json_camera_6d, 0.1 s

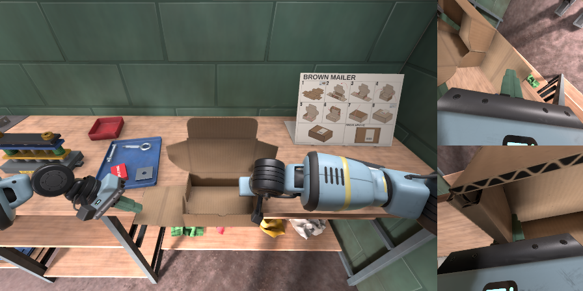R 115 154 608, 1 40 92, -100 1 1, 9. L -234 179 531, 62 51 60, -70 70 14, 0. Base. Head 0 40. Camera 528, 0 -77 -64
{"right": {"position": [0.115, 0.154, 0.608], "rotation": [0.003, 0.917, -0.398, -1.000, 0.009, 0.012], "gripper": 0.009}, "left": {"position": [-0.234, 0.179, 0.531], "rotation": [0.346, 0.507, -0.790, -0.702, 0.698, 0.140], "gripper": 0.000}, "base": [0.000, 0.000, 0.000], "head": [0.001, 0.699]}

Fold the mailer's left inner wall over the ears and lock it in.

{"right": {"position": [0.116, 0.159, 0.614], "rotation": [0.016, 0.918, -0.397, -0.999, 0.027, 0.020], "gripper": 0.007}, "left": {"position": [-0.253, 0.187, 0.531], "rotation": [0.265, 0.633, -0.727, -0.751, 0.609, 0.256], "gripper": 0.000}, "base": [0.000, 0.000, 0.000], "head": [0.003, 0.699]}
